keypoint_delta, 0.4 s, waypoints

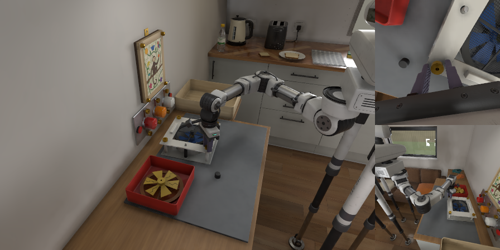R 86 698 843, 0 100 1, -35 -1 94, 30. Base. Camera 798, 0 57 82, 100 0 0

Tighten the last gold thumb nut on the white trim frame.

R500500500489500528511500472 B500500500
